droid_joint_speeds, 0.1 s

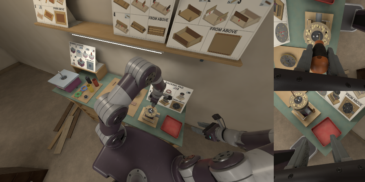R joints 41 7 24 130 62 41 29, 325 -247 376, 33 47 -82, 81 -58 -1, 50. L joints -21 17 31 100 0 31 105, 401 54 329, 1 -1 -100, -99 11 -1, 33. Torso joints 969. Base. Camera 10 30 977, 55 25 -80, 42 -91 0

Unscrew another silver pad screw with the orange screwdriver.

[0.00, 0.00, 0.00, 0.00, 0.00, 0.00, 0.00, 0.47, -0.03, -0.01, 0.02, 0.02, -0.12, -0.06, -1.96, 1.00, 0.000, 0.000, 0.000, 0.00]
